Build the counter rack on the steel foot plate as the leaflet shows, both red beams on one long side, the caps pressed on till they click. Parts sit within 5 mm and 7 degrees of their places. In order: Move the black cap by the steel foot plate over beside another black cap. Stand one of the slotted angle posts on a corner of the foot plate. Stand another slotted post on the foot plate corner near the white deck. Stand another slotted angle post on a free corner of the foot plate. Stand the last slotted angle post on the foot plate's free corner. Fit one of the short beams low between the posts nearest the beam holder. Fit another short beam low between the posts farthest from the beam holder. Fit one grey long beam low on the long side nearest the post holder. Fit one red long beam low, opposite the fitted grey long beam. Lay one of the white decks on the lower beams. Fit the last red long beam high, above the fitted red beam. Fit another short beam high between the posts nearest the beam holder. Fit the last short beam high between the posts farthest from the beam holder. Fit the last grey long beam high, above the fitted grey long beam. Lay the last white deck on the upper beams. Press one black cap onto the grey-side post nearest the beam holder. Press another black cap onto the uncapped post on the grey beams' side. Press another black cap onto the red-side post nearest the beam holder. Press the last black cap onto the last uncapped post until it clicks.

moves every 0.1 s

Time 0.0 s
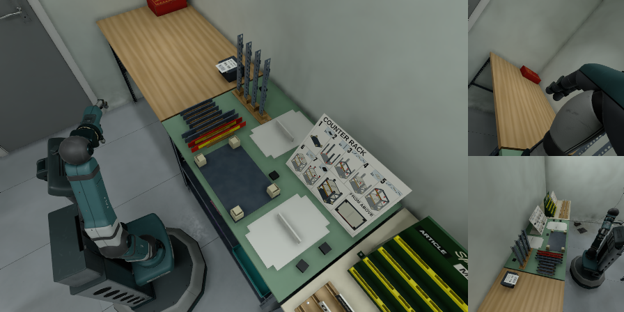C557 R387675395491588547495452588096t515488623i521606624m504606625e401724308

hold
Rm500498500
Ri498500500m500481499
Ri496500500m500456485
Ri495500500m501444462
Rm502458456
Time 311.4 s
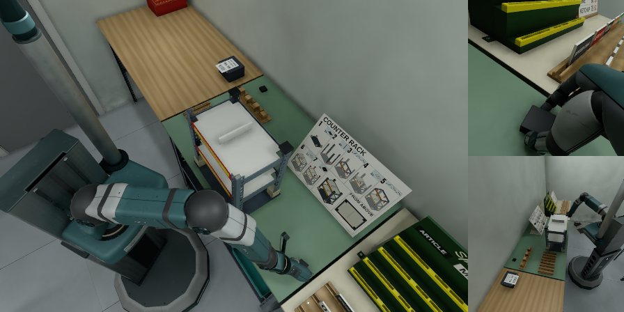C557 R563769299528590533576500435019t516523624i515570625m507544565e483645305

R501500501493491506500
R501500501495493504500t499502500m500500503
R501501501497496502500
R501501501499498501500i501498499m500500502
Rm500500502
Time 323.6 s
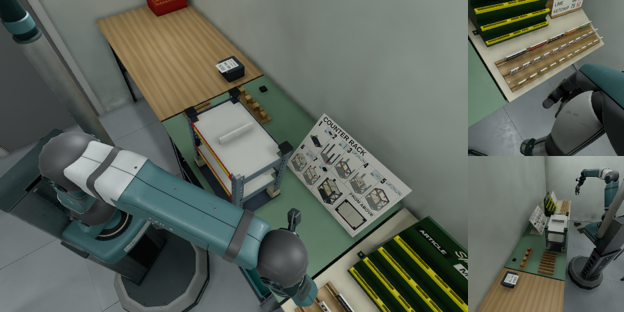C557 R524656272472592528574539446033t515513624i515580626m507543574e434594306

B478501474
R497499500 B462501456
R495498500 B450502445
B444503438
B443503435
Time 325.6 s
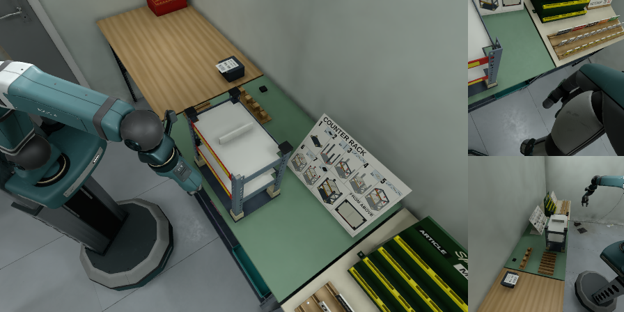C557 R464656334468592524581539457033t515513624i515580626m507543574e371594353

B449496575
B454497568
B459497560
B465498551
B473498539
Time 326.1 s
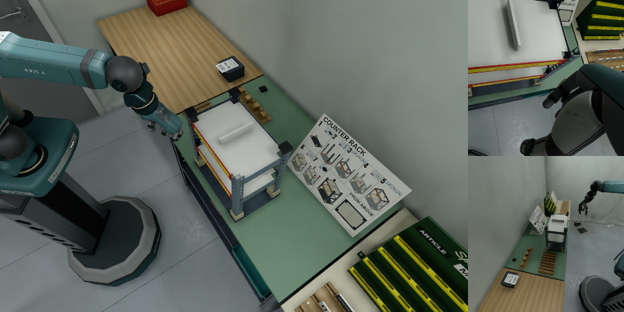C557 R446655371464592516589539476033t515513624i515580626m507543574e351594370

R501500499 B481499527
B490499514
R502501498 B499499507
B509499511
B520499525
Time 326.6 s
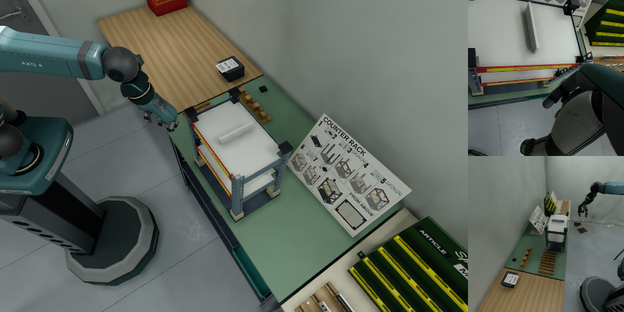C557 R444655378463592515590539481033t515513624i515580626m507543574e347593373

R502501501 B530500541
B539501555
R502501502 B547502564
B553503571
B558504578
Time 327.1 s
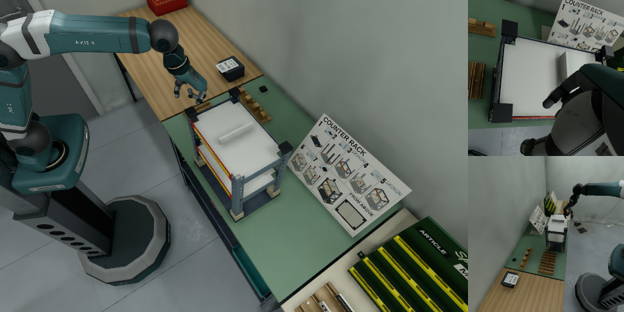C557 R464656409461592507592539499033t515513624i515580626m507543574e368594383

R500500501 B561505582
B563505582
B561505580
B559505576
B555504571
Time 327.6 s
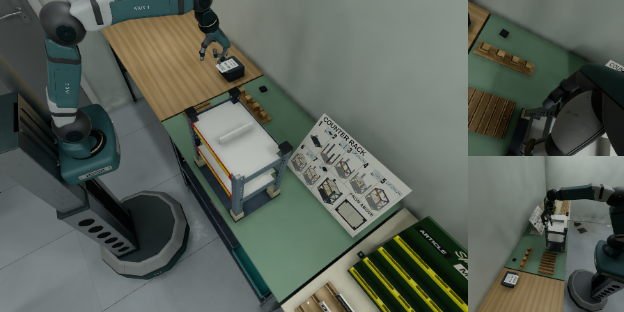C557 R478656458461592495588539526033t515513624i515580626m507543574e394594405

B549504562
B541503552
B532502540
R499499498 B523502526
B512501515
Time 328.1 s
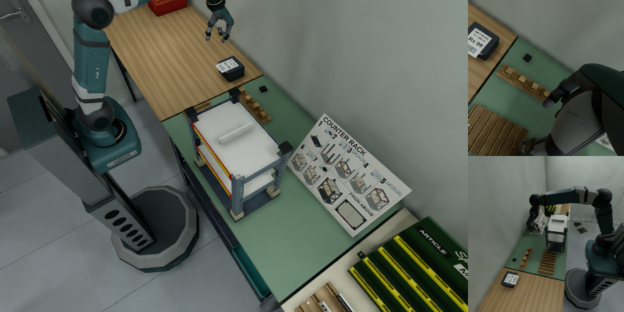C557 R481656486462592489583539539033t515513624i515580626m507543574e407594422

R500499498
hold
hold
R500501500
hold
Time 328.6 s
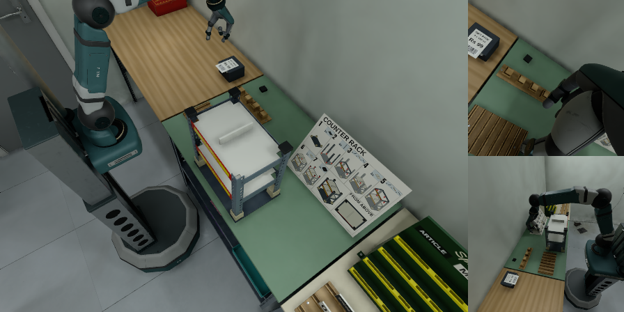C557 R481656486462592489583539539033t515513624i515580626m507543574e407594423

hold
hold
R504504503501500499500 B500500500
R509510508501501498500
R518519515503501497500
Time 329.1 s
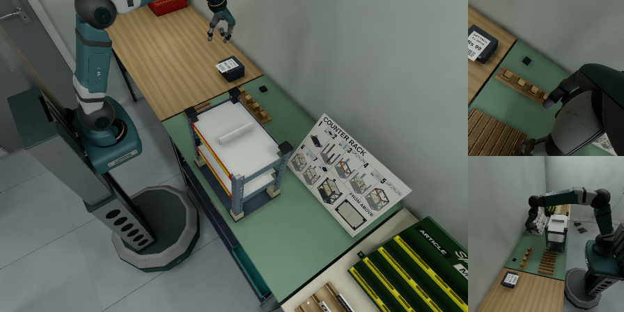C557 R483658488463593491584537539033t515513624i515580626m507543574e408594424

R526527522504501495500
R533535528505502494500
R538540532507502493500
R540543534507502492500
R541543534508502492500
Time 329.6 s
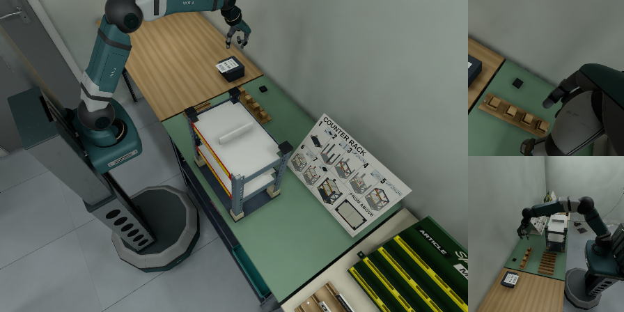C557 R502678505473596501588524540033t515513624i515580626m507543574e421604434

R541543534508502492500
R541543534508502492500
R540543534508502492500
R541543534508502492500
R541543534508502492500
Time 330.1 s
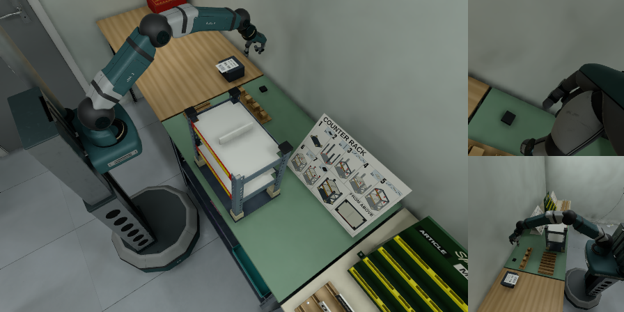C557 R523700523486598514592507539033t515513624i515580626m507543574e436624447

R540543534509502492500
R536539530508502493500
R531533525507502494500
R523523518505501495500
R514515512503500496500
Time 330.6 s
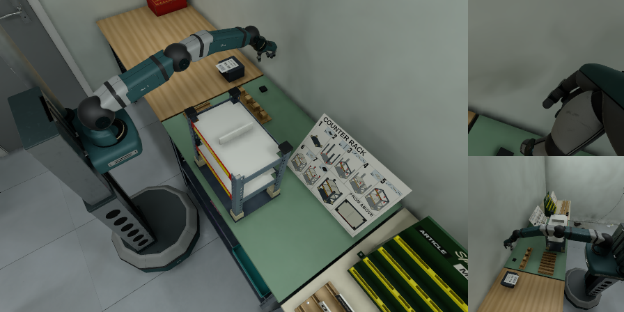C557 R538717537496597525593495537033t515513624i515580626m507543574e446655455

R507506506502500498500
hold
hold
hold
hold
R500503500e499502499
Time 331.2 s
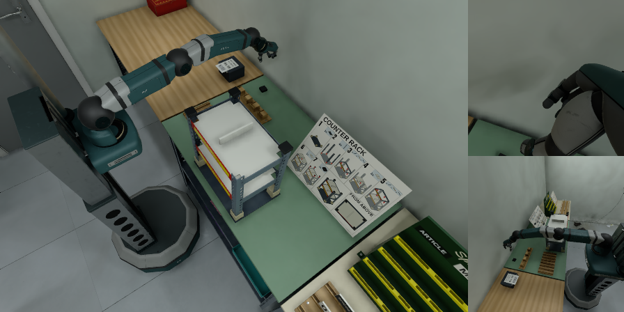C557 R539718538497596526593493536033t515513624i515580626m507543574e447661456

R500509500e499507499
R500516500e500514500
R500521500e500518500
R500522500e499519499
R500520500e499519499
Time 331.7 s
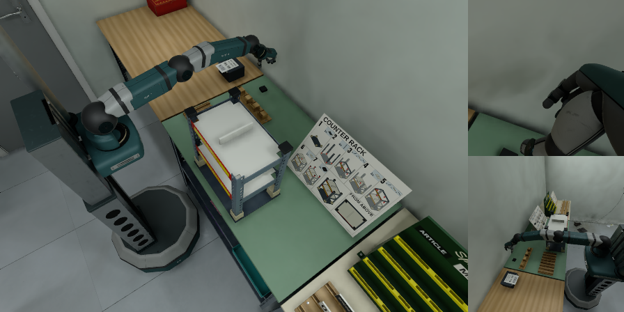C557 R539728538497596526593493536033t515513624i515580626m507543574e447668456

R500519500e499519499
R500518500e499518499
R500517500e500518500
R500517500e499518500
R500518500e499518499
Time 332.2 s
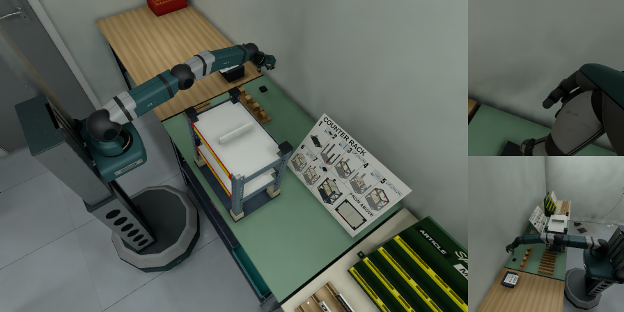C557 R539737538497596526593493536033t515513624i515580626m507543574e447678456

R500518500e500518500
R500516500e499516499
R500517499e500517500
R500519500e499520499
R500521500e500521500
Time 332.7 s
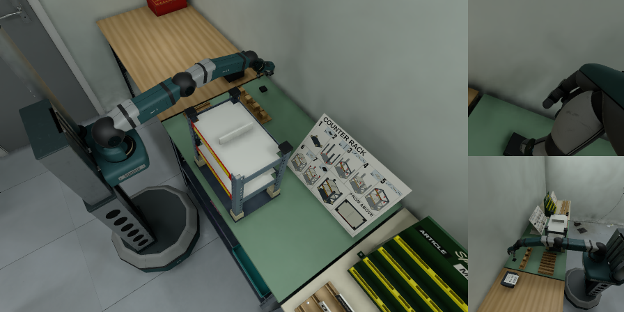C557 R539747538497596526593493536033t515513624i515580626m507543574e447688456

R500520500e500520500
R500520500e500520499
R500519500e500520500
R500518500e500518500
R500513500e500515500
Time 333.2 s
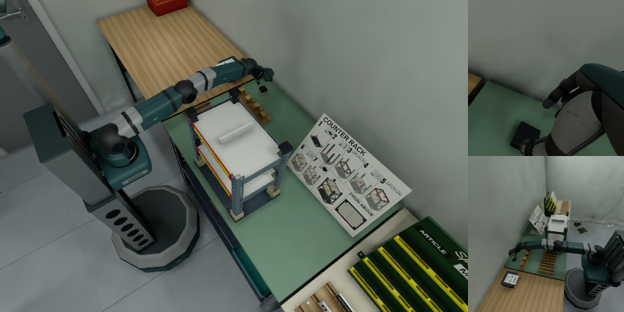C557 R539757538497596526593493536033t515513624i515580626m507543574e447698456

R500508499e500511499
hold
R500500500
hold
hold
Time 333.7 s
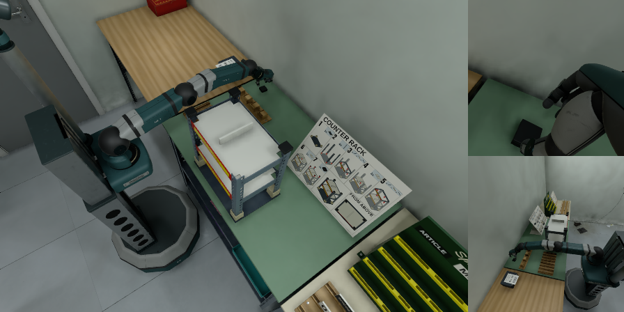C557 R539758538497596526593493536033t515513624i515580626m507543574e447701456

R500501500
R500504500
R500507500
R501512500
R501516499
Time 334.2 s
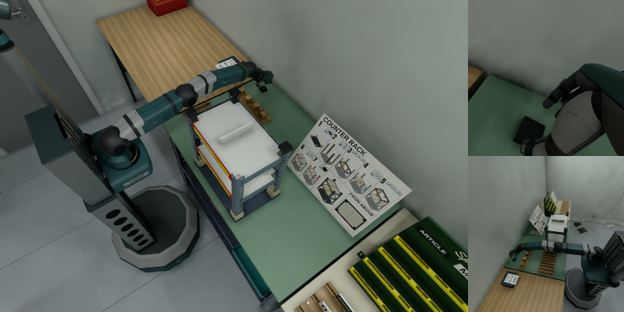C557 R540762538497596526593493536033t515513624i515580626m507543574e447703456

R500518499
R500516500
R500513500501500500500
R500509500
R500504500
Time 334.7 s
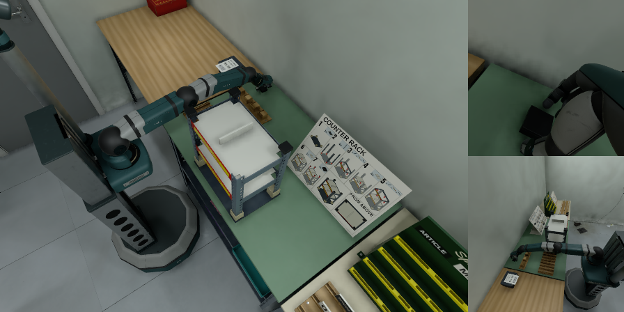C557 R539768538497596527593493536033t516514624i515580626m507543574e447706456

R500503500500500500500
hold
hold
Rt499512500i500488500
Rt500512500
Ri500492500
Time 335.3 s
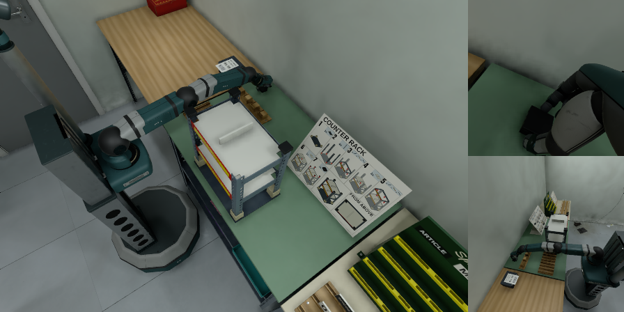C557 R539768538497596527593493536021t516521625i515570626m507543574e447707456

Rt499504500i500496500
Rt500501499i501495499
Rt500506499i501490498m500500498
Rt500511497i502486496m500500497
Rt500513498m500500497
Rt500514497i501487497m500500497
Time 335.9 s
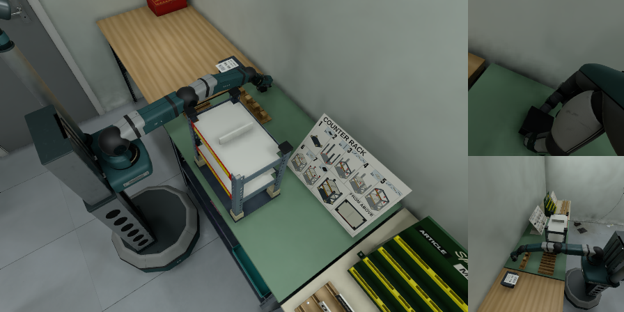C557 R539768538497596527593493536019t516521624i516567625m507543571e447707456

Rm500500497
Rm500500497
Ri502488497m500500497
hold
R501498500t501518496i503484495m500500497
R501491500t501519496i503483495m500500497
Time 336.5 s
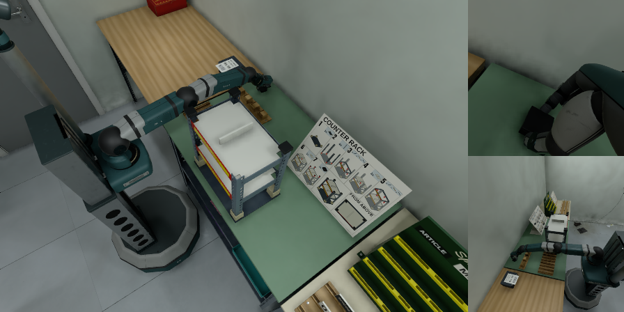C557 R539768538497596527593493536018t516522624i515567625m507543567e447707456

R500483498t500516497i502485496m500500497
R499476496500501500500t500510498i501491498m500501498
R499471489501502501500t500508498i501493498m500501498
R498470479501504502500
R496466466502506502500t501510498i501491498m500501499
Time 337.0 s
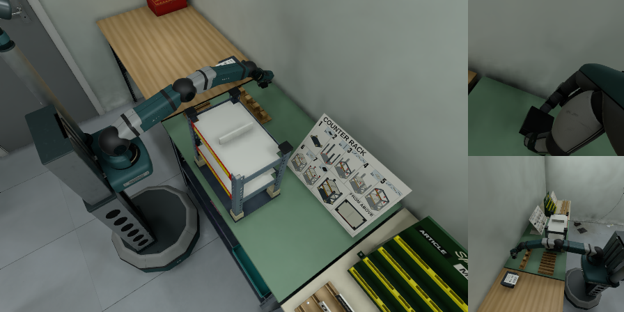C557 R539756534497596528594494533019t515522624i515568625m507544563e446691453

R494461456502509503500
R493458449503510504500
R493458446502511504500t501511498i502489497
R493459446502511504500t501513498i502487497
R493459445502511504500t501515497i502485496
